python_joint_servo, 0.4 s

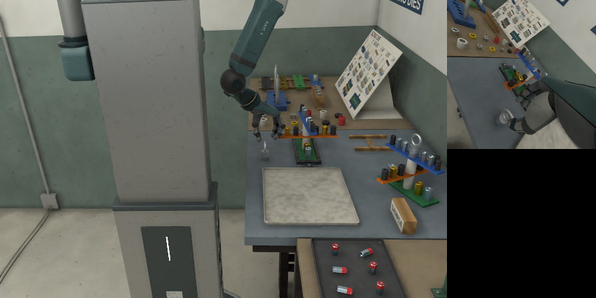R joints 68 74 135 -67 1, 190 -281 88, 1 0 -100, 36 -93 1, 36, tips 15 21 125, 24 72 125, 7 72 125. Torso joints 932. Base. Camera -1009 -222 662, 89 6 -46, 5 -100 -4
arm.servo_j([1.188, 1.295, 2.363, -1.169, 0.019])
arm.gripper.move(0.036)
arm.move_thumb(0.015, 0.021, 0.125)
arm.move_index(0.024, 0.072, 0.125)
arm.move_middle(0.007, 0.072, 0.125)
torso.move(0.932)
base.move(0.000, 0.000, 0.000)

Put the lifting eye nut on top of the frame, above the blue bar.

arm.servo_j([1.195, 1.363, 2.316, -1.186, 0.005])
